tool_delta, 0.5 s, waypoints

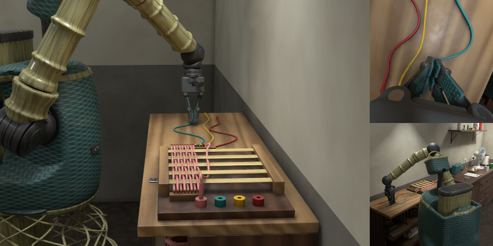R 29 410 1612, 1 98 -20, -100 0 -4, 4. Base. Camera 432, 0 26 97, 100 0 0

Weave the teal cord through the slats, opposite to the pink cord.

R502500482500500500498 B500500500
